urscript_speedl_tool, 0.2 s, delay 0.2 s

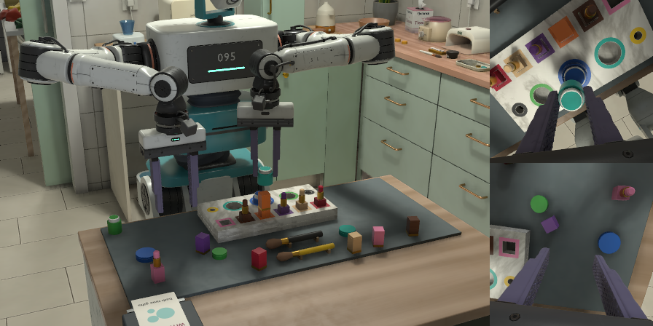R -151 580 1200, 0 100 0, -93 0 -37, 63. L 43 586 1388, 0 100 0, -100 0 5, 36. Base. Camera 698, 0 38 93, 100 1 0

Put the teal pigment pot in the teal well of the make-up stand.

speedl(in_tool([0.015, 0.118, 0.128, 0.00, 0.00, 0.00]), a=5) # right
rq_move(130) # right
speedl(in_tool([0.062, 0.130, 0.046, -0.03, 0.00, -0.26]), a=5) # left
rq_move(203) # left
set_base([0.000, 0.000, 0.00])
